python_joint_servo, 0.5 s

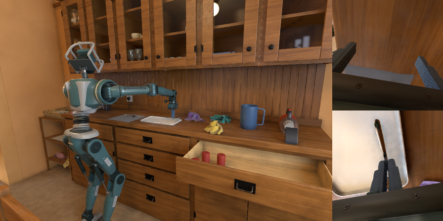R joints 91 49 -105 56 -81 79 -89, 565 -435 224, 0 0 -100, 100 9 0, 5. L joints 92 65 -88 110 92 -93 -42, 426 300 304, 1 -1 -100, 100 4 1, 110. Torso joints 437. Base. Camera -770 -1289 599, 80 56 -20, 57 -82 -3
right.servo_j([1.596, 0.852, -1.834, 0.984, -1.419, 1.375, -1.549])
right.gripper.move(0.005)
left.servo_j([1.612, 1.129, -1.540, 1.922, 1.612, -1.619, -0.741])
left.gripper.move(0.110)
torso.move(0.437)
base.move(0.000, 0.000, 0.000)

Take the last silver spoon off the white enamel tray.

right.servo_j([1.679, 0.916, -1.827, 1.173, -1.443, 1.436, -1.384])
